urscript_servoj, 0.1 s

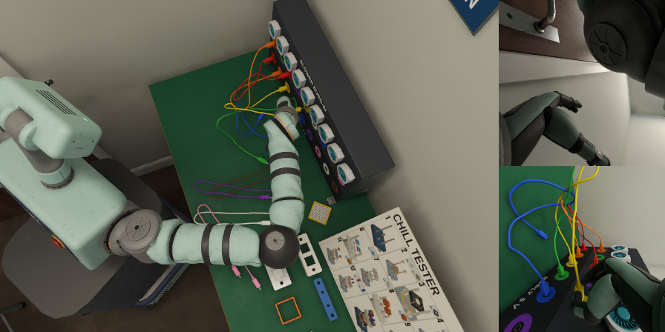R joints 101 85 -85 105 81 -39 -6, 649 -283 932, 56 -31 -77, 49 87 0, 2, tips 15 28 91, 15 49 93, 6 37 53. L joints -30 23 -18 144 0 80 27, 238 228 1001, 48 -50 72, -5 -83 -55, 81, tips 13 10 103, 18 -89 104, 3 -90 105. Torso joints 138. Base. Camera 187 -480 1875, 24 20 -95, 63 -78 0
servoj([1.7582, 1.4780, -1.4864, 1.8285, 1.4196, -0.6807, -0.0981]) # right
rq_move(247) # right
set_thumb([0.015, 0.028, 0.091]) # right
set_index([0.015, 0.049, 0.093]) # right
set_middle([0.006, 0.037, 0.053]) # right
servoj([-0.5223, 0.4088, -0.3128, 2.5056, -0.0009, 1.3887, 0.4796]) # left
rq_move(0) # left
set_thumb([0.013, 0.010, 0.103]) # left
set_index([0.018, -0.089, 0.104]) # left
set_middle([0.003, -0.090, 0.105]) # left
set_torso([0.138])
set_base([0.000, 0.000, 0.0000])

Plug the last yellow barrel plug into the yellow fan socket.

servoj([1.7588, 1.4657, -1.4869, 1.8006, 1.4493, -0.6743, -0.1300]) # right
rq_move(255) # right
set_thumb([0.018, 0.050, 0.076]) # right
set_index([0.020, 0.026, 0.074]) # right
set_base([0.000, 0.000, -0.0005])
